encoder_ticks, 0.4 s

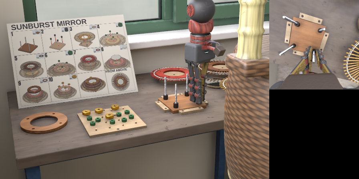R joints -14 18 52 102 0 8 -10, 417 94 38, 0 0 -100, 40 -92 0, 13. Torso joints 320. Camera -647 569 474, 92 -23 -33, -25 -97 -3
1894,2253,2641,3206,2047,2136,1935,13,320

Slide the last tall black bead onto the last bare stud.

1892,2254,2640,3204,2045,2138,1939,9,320
